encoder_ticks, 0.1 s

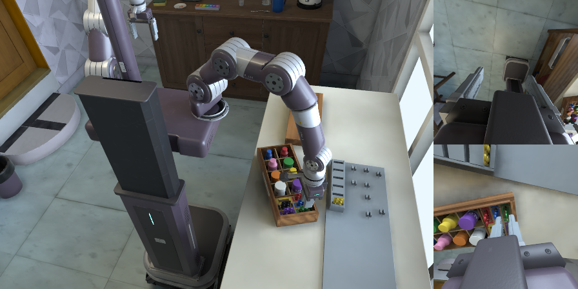R joints 112 40 35 83 0 22 -44, -91 -557 99, 0 1 -100, -93 -37 0, 15. L joints 7 34 -6 97 0 55 -7, 492 243 338, 0 0 -100, 0 -100 0, 94. Torso joints 810. Base. Camera -760 -489 1045, 66 23 -72, 26 -96 -7
3327,2506,2445,2992,2045,2301,1546,15,2132,2433,1984,3151,2048,2673,1964,94,810,0,0,2048

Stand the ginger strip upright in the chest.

3302,2484,2417,2988,2045,2356,1612,15,2131,2433,1983,3150,2048,2674,1965,94,810,0,0,2048
